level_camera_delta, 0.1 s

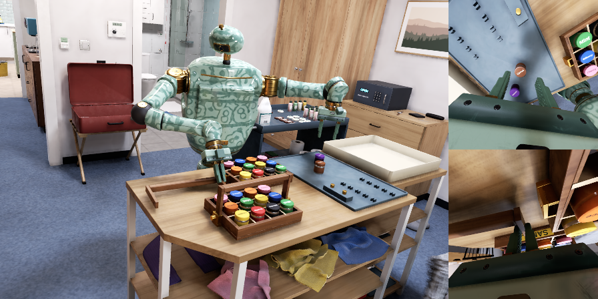R 45 573 1207, 29 78 -55, 89 0 46, 9. L 491 414 1412, 1 100 0, -97 1 22, 52. Base. Camera 617, 3 35 94, 100 -10 0

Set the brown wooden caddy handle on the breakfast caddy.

R500450501504500502491 L500500500 B500500500
